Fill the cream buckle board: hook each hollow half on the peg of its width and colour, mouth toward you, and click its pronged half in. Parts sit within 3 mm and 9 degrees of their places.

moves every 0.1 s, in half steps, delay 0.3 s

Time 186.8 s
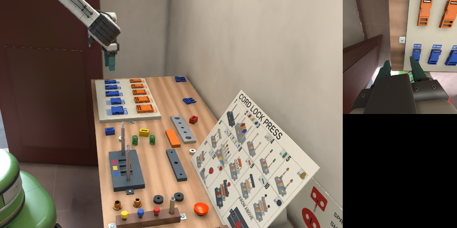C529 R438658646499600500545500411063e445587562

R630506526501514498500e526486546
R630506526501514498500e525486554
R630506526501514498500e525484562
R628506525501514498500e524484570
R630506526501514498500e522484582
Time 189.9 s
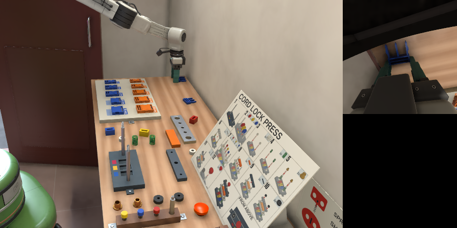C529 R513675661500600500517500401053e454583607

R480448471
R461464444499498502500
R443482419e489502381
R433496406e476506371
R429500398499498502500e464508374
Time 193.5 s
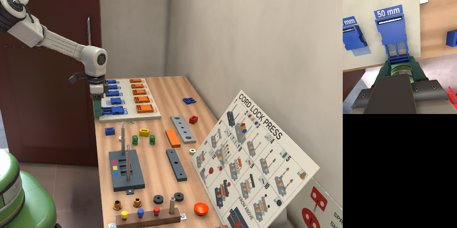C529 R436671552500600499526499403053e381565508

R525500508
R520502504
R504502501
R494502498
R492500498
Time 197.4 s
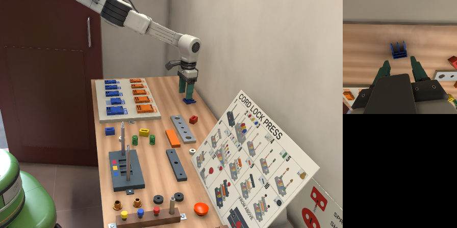C529 R526669597499600500544501410058e454574569

hold
hold
R499512497
R499524496500500500478
R499522497
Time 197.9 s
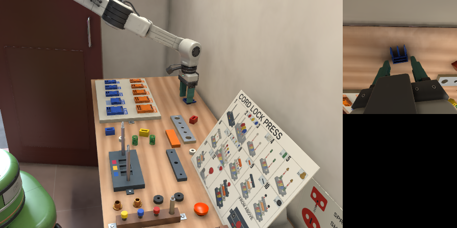C529 R526671597499600500544500410058e454575570

hold
R500500500
hold
hold
hold
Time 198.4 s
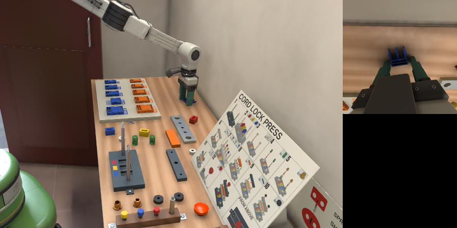C529 R526675596499600500544500410057e454577572

hold
hold
R500474500500500500490
R498450499
R485438495e496458444
R463448491500502500500e487458429
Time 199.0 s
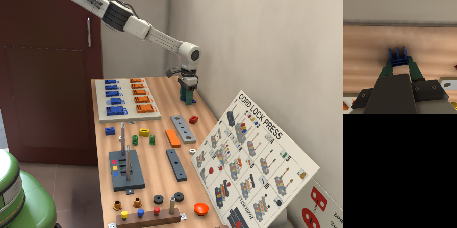C529 R526675596499600500544500410043e454577572

R432464483500504500500e468466408
R403484476500506500500e452482399
R384496470499506502500e439490399
R377500470501508503500e433494406
R375500469501508503500e429496413
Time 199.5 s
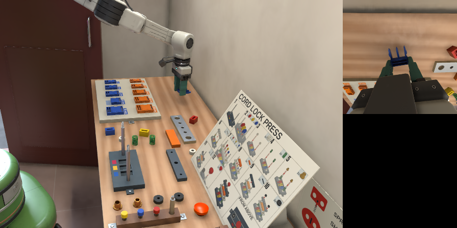C529 R513662593500600499542499409043e447567550

R375500469499508502500e426498422
R376500467499506502500e423500430
R375500469499506502500e420500435
R377500470500508500500e413500437
R377500470502508501500e410500445
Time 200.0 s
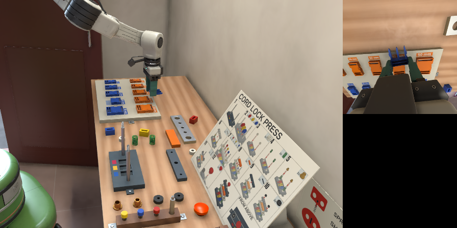C529 R480662585500600499536499407043e428566528

R376500467501508503500
R378500468499506502500
R387506473499506502500
R400510477499506502500
R432520483
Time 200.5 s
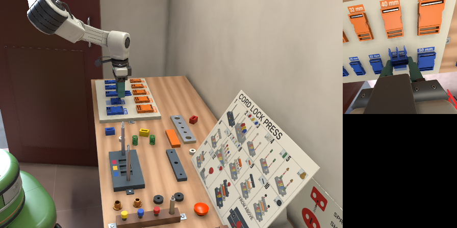C529 R447662577499600500530500404043e403567513

R463528491500502500500
R487522496
R496510499
hold
hold
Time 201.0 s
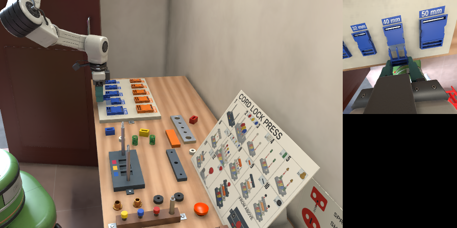C529 R432667574499600500527500404043e390570510

hold
R501512496500498500500
R504526495500496500500e492522506
R515522500e488536511
R527510508e501530511
R532502510
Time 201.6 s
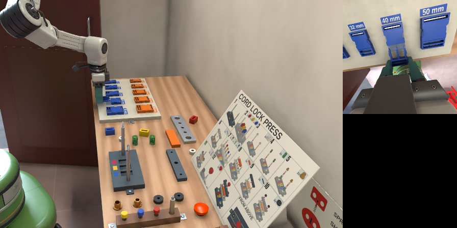C529 R432669573499600500528500404043e389572511

R546502514
R553502517
R558502516
R546500512
R502500501500500500500 B500500500
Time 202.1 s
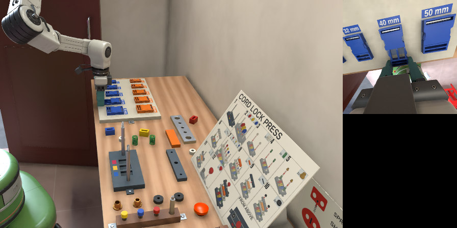C529 R433671574494600499526500403044e392575513

hold
hold
hold
hold
R500500500
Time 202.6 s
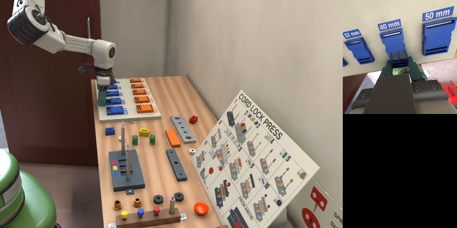C529 R435671574492600498525500403044e393575513

R496500499
R492500498
R490500497500500500513
hold
hold
hold
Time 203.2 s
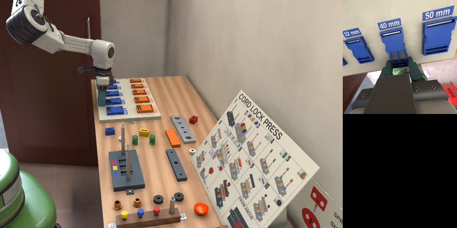C529 R434671574492600498525500403044e392575513

hold
hold
R498500499501502496500
R496498499502502492500
R494498500504504489500
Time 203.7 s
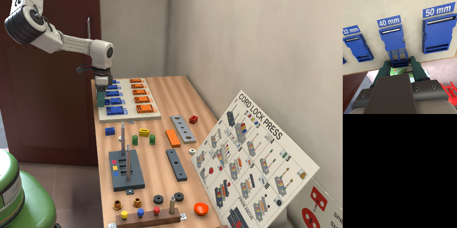C529 R433671574492600498525500403056e392575513

R496500501504504489500
hold
hold
hold
R498500499500502500479
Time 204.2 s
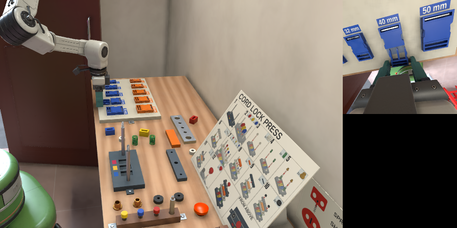C529 R432671573500600500523500403057e385576512

R496500499
R498500499500502500500
hold
hold
hold
hold
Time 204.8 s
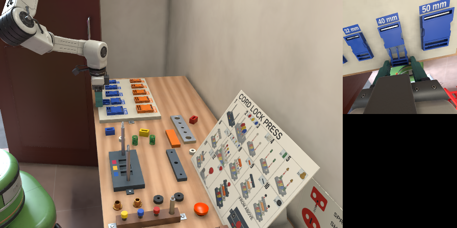C529 R432671573500600501521500402050e384577512

hold
R500500500500492500500
R502500501500486500490
hold
R502500501500496500500
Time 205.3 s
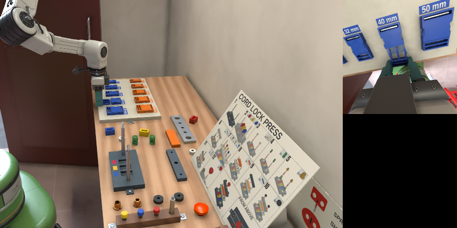C529 R432671573500600500523500403043e384576512

R500500500
hold
hold
hold
hold
hold
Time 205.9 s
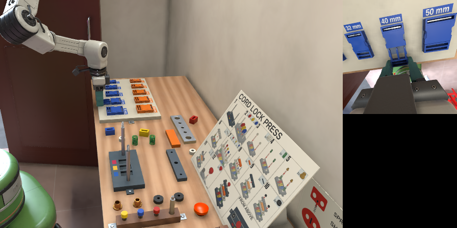C529 R432671573500600501528500404043e386575512

hold
R513500504
R529500509500502500500
R536500511
R534500511
R529500509
R521500507
R506500502
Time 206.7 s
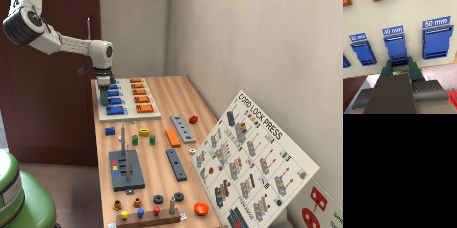C529 R439671575500600500527500404043e391577513

R498500499
R496500499
hold
hold
R498500499500500500510
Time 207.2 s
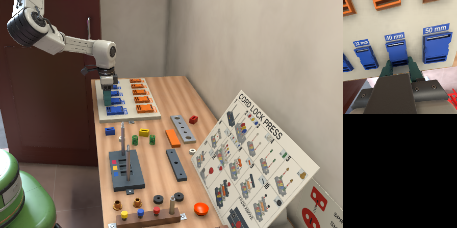C529 R440671576500600501527500404043e392577514

R500500500
hold
hold
hold
hold
hold
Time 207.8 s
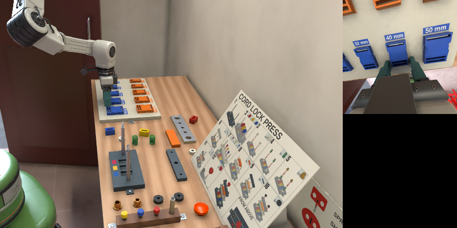C529 R440671576500600501527500404053e392577514

R502472501500500500540
R506442500
R520412498
R533392496
R543380497
R545378495
R545382495
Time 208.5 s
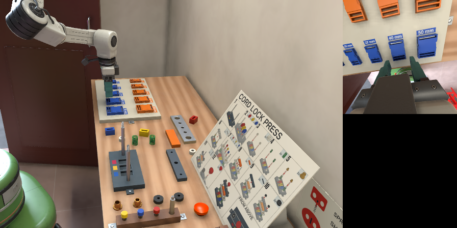C529 R444654575501600501527500404062e395566511

R543392497
R534416498e524436503
R521444498e516450503
R511472499e510476503
R504490499
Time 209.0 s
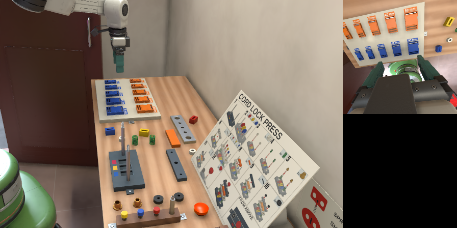C529 R455625574500600500527500404093e402546509

R503498499
hold
R500500500
hold
hold
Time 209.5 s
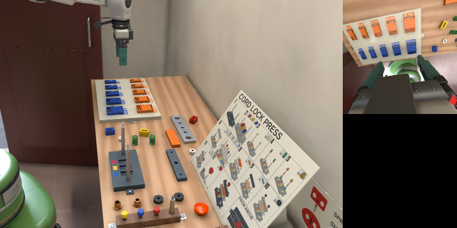C529 R457622574500600501527500404093e403543509

hold
hold
hold
hold
hold
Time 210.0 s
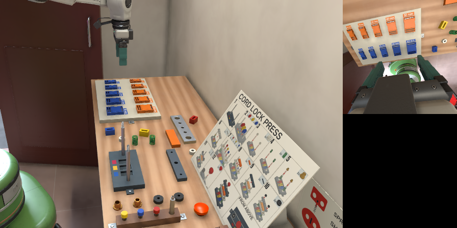C529 R456622574500600501527500404093e403543509

hold
hold
hold
hold
hold
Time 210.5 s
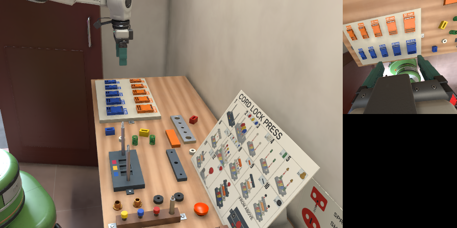C529 R456622574500600501527500404093e403543509

done
